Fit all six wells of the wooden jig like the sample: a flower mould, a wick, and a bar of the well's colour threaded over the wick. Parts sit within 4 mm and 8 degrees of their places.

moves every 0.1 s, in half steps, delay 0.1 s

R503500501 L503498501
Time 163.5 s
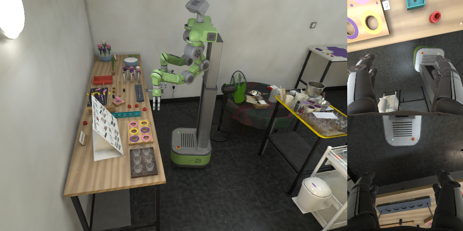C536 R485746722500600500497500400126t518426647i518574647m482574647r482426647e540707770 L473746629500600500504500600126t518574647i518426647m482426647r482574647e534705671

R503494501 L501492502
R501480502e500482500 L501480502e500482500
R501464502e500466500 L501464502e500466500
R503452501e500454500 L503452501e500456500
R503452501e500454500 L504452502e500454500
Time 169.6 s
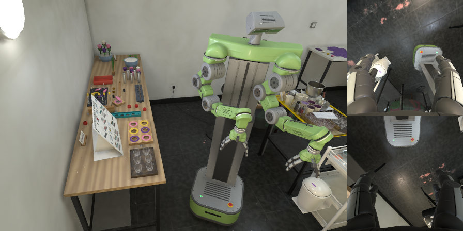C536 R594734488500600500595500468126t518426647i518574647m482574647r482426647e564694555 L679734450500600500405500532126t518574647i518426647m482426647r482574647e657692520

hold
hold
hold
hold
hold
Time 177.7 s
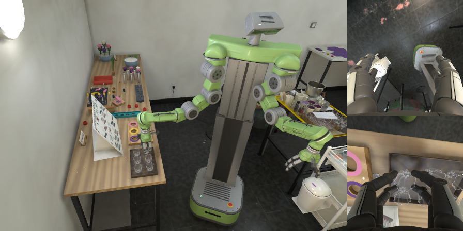C536 R459763521500600500531500405027t518478646i518521646m482522646r482478647e531705550 L679734450500600500405500532126t518574647i518426647m482426647r482574647e658693520

R498434508
R490432519500498500500
R478444538499494498500
R466462554499492498500
R453474571500490500500
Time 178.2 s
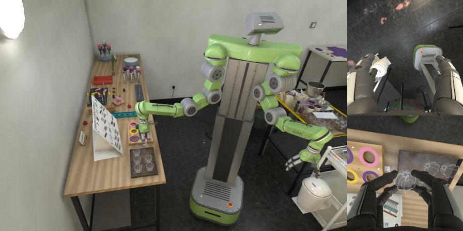C536 R455748528500600499534500406027t518478646i518521646m482522646r482478647e527699551 L679734450500600500405500532126t518574647i518426647m482426647r482574647e658693520

R445482582500490500500
R445496582500490500500
R449508575501490502500
R457516566501492502500
R465520555501494502500
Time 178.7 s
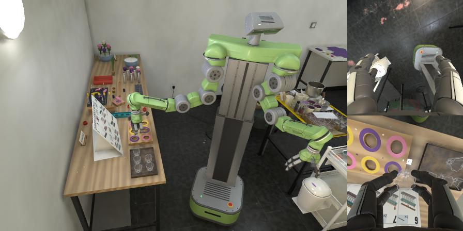C536 R440748548500600499543499410027t518478646i518521646m482522646r482478647e516697557 L679734450500600500405500532126t518574647i518426647m482426647r482574647e658693520

R474524540501496502500
R482526529
R491524517501498502500
R498518508
R501510506
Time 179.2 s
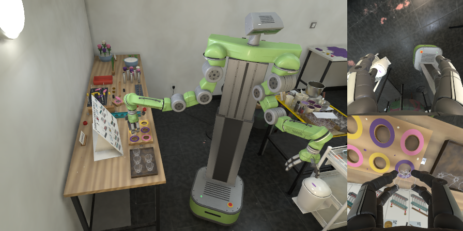C536 R435755555500600500545500411027t518478646i518521646m482522646r482478647e512698560 L679734450500600500405500532126t518574647i518426647m482426647r482574647e658693520

hold
R503498501
hold
hold
hold
R503506501
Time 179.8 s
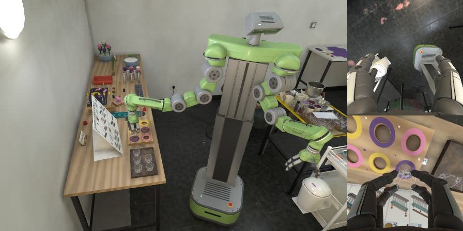C536 R435755555500600500545500411027t518478646i518521646m482522646r482478647e512698560 L679734450500600500405500532126t518574647i518426647m482426647r482574647e658693520

R503516501500502500500
R503528501
R502534499m500497500
R502534499
R503530501
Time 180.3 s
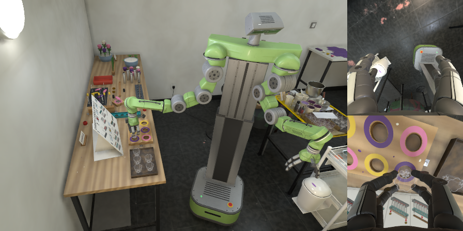C536 R435762555500600500544500410027t518478646i518521646m482522647r482478647e512700559 L679734450500600500405500532126t518574647i518426647m482426647r482574647e658693520

R504524502
R504516502
R503506501
R503502501
hold
